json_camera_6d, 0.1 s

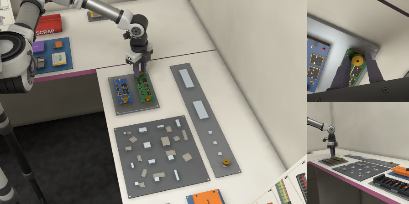R -54 -123 1466, 1 69 72, 63 -56 53, 29. Base. Camera 1018, 0 -69 -73
{"arm": {"position": [-0.054, -0.123, 1.466], "rotation": [-0.775, -0.455, 0.439, 0.632, -0.564, 0.532], "gripper": 0.029}, "base": [0.000, 0.000, 0.000]}

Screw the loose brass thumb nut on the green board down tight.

{"arm": {"position": [-0.054, -0.123, 1.465], "rotation": [-0.776, -0.454, 0.438, 0.631, -0.564, 0.533], "gripper": 0.000}, "base": [0.000, 0.000, 0.000]}
